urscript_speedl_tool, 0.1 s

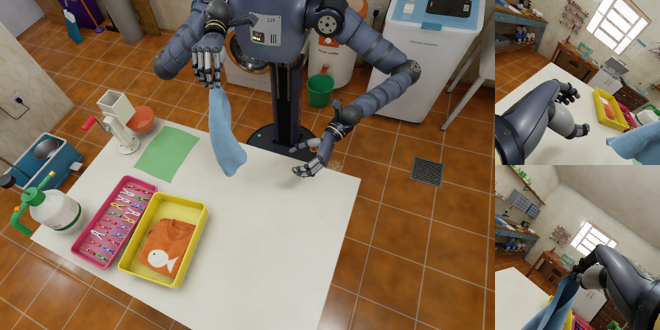R -149 522 590, -8 70 -71, -8 -71 -70, 0, tips 14 45 124, 22 51 126, 5 52 126, -12 46 122, -28 49 110. L 55 778 498, -94 34 -7, -7 0 100, 58, tips 15 -10 124, 21 -83 125, 4 -83 125, -13 -83 122, -27 -86 109. Base. Camera 1879, -10 84 53, 99 12 0

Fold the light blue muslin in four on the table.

speedl(in_tool([0.027, 0.071, -0.055, -0.02, 0.03, -0.02]), a=5) # right
rq_move(255) # right
set_thumb([0.000, 0.000, 0.000]) # right
set_index([0.000, 0.000, 0.000]) # right
set_middle([0.000, 0.000, 0.000]) # right
set_ring([0.000, 0.000, 0.000]) # right
set_little([0.000, 0.000, 0.000]) # right
speedl(in_tool([0.000, 0.000, 0.000, 0.00, 0.00, 0.00]), a=5) # left
rq_move(102) # left
set_thumb([0.000, 0.000, 0.000]) # left
set_index([0.000, 0.000, 0.000]) # left
set_middle([0.000, 0.000, 0.000]) # left
set_ring([0.000, 0.000, 0.000]) # left
set_little([0.000, 0.000, 0.000]) # left
set_base([0.000, 0.000, 0.00])
